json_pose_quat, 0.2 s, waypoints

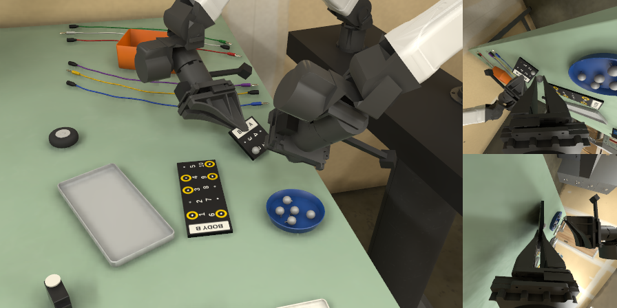R 449 -68 34, -16 86 -49, -25 45 86, 5. L 412 71 57, 20 -67 -71, 45 71 -54, 12. Camera 777 644 563, -32 -73 -60, -93 38 3
{"right": {"position": [0.449, -0.068, 0.034], "rotation": [0.004, 0.148, -0.851, -0.503], "gripper": 0.005}, "left": {"position": [0.412, 0.071, 0.057], "rotation": [0.179, 0.182, 0.907, -0.336], "gripper": 0.012}}

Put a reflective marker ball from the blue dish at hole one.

{"right": {"position": [0.448, -0.068, 0.034], "gripper": 0.000}, "left": {"position": [0.406, 0.046, 0.057], "rotation": [0.106, 0.033, 0.932, -0.345], "gripper": 0.009}}
